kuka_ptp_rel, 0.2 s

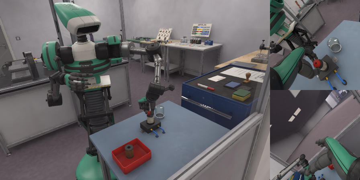R joints 7 10 -20 137 33 -48 73, 420 36 353, 16 99 -4, 98 -15 8, 96, tips 15 -12 123, 21 106 124, 4 106 125, -13 107 122, -28 104 102. L joints 95 50 -112 73 119 -102 -146, 430 328 101, 0 -1 -100, 97 24 0, 29, tips 15 -25 124, 24 -71 126, 7 -67 125, -10 -43 56, -22 -41 51. Torso joints 329. Base. Camera 1204 127 611, -90 15 -41, 20 98 -7

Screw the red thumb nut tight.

R: PTP_REL {A1 -0.14, A2 0.12, A3 0.10, A4 0.06, A5 0.16, A6 0.11, A7 -0.06}
L: PTP_REL {A1 -0.81, A2 5.60, A3 1.55, A4 1.31, A5 7.06, A6 7.63, A7 16.47}
L: GRIP(37.0)
L: SET_thumb({thumb_x -0.1, thumb_y 1.8, thumb_z 0.0})
L: SET_index({index_x 0.0, index_y -1.1, index_z 0.0})
L: SET_middle({middle_x 0.0, middle_y -2.3, middle_z 0.0})
L: SET_ring({ring_x 0.1, ring_y 1.5, ring_z 3.3})
L: SET_little({little_x -0.2, little_y 1.7, little_z 3.2})
